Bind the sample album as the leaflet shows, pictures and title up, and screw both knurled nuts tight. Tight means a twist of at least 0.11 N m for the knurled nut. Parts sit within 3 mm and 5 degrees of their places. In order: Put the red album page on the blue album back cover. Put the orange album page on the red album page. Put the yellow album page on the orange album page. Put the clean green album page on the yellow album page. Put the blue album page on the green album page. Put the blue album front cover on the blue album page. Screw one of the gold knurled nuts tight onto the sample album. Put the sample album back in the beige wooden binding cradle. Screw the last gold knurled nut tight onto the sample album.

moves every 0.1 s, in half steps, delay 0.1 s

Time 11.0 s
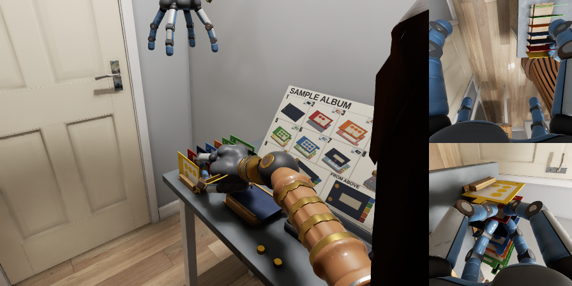C527 R494603417447542573540436566021t500480679i520500679m500520679r480500679e543565262 L472526482500600500597500477195t500610679i610500679m500390679r390500679e377470440

Rt500505500i495500500m500495500r505500500
Rt500505500i494500500m500494500r505500500
Rt500505500i494500500m500494500r506500500
Rt500505500i494500500m500494500r506500500
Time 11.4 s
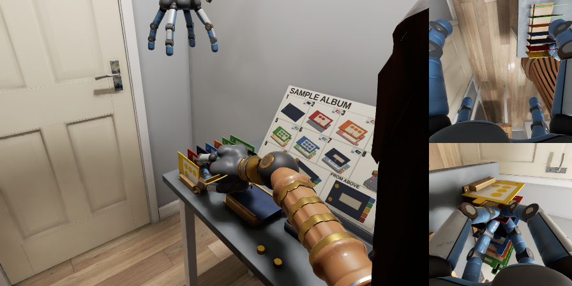C527 R494603417447542573540436566011t500485679i515500679m500515679r484500679e543565262 L472526482500600500597500477195t500610679i610500679m500390679r390500679e377470440

Rt500501500i498500499m500498499r502500499
Rt500509494i485500490m500485490r515500490
Rt500517488i474500481m500473481r526500481
Rt500522484i468501476m500468476r532500476
